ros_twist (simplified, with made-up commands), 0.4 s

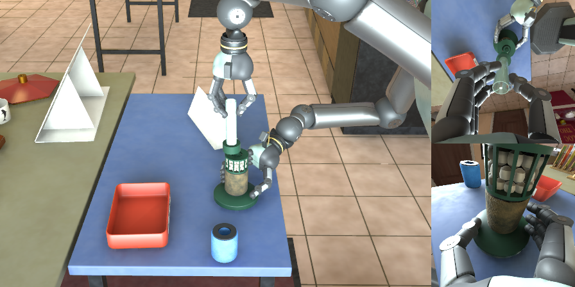R 540 0 38, 51 81 -30, 86 -47 19, 81, tips 0 -50 145, 23 49 147, 0 49 147, -23 49 147. L 560 32 280, 1 0 -100, -99 14 -1, 21, tips 0 18 144, 23 -12 145, 0 -20 147, -23 -12 145. Base. Camera 428 1065 822, 14 -84 -52, -99 -16 0

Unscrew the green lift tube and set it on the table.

right_twist: {linear: {x: 0.000, y: 0.000, z: 0.000}, angular: {x: 0.00, y: 0.00, z: 0.00}}
right_gripper: {position: 0.085}
right_thumb: {thumb_x: 0.000, thumb_y: 0.000, thumb_z: 0.000}
right_index: {index_x: 0.000, index_y: 0.000, index_z: 0.000}
right_middle: {middle_x: 0.000, middle_y: 0.000, middle_z: 0.000}
right_ring: {ring_x: 0.000, ring_y: 0.000, ring_z: 0.000}
left_twist: {linear: {x: 0.051, y: 0.092, z: -0.065}, angular: {x: -0.01, y: -0.02, z: -0.71}}
left_gripper: {position: 0.006}
left_thumb: {thumb_x: 0.000, thumb_y: 0.000, thumb_z: 0.000}
left_index: {index_x: 0.000, index_y: 0.000, index_z: 0.000}
left_middle: {middle_x: 0.000, middle_y: 0.000, middle_z: 0.000}
left_ring: {ring_x: 0.000, ring_y: 0.000, ring_z: 0.000}
cmd_vel: {linear: {x: 0.000, y: 0.000}, angular: {z: 0.000}}
